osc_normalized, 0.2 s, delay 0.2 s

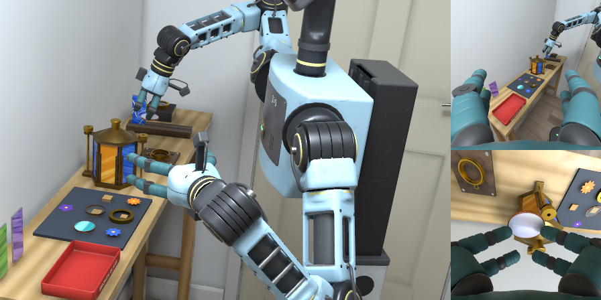R 386 -369 1041, 34 -4 -94, 12 99 0, 34, tips 19 -24 110, 19 26 110, -19 16 106, -19 -16 106. L 343 266 1185, 33 -94 -11, -94 -33 -3, 112, tips 19 66 131, 19 -66 131, -19 -66 131, -19 66 131. Base. Camera 412 1251 1632, -15 -91 -38, -99 12 10

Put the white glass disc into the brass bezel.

[-0.064, -0.215, -0.180, -0.005, 0.006, -0.212, 0.66, 0.000, 0.000, 0.000, 0.000, 0.000, 0.000, 0.000, 0.000, 0.000, 0.000, 0.000, 0.000, 0.000, 0.000, 0.000, 0.000, 0.000, 0.000, -1.00, 0.000, 0.000, 0.000, 0.000, 0.000, 0.000, 0.000, 0.000, 0.000, 0.000, 0.000, 0.000, 0.000, 0.000, 0.000]
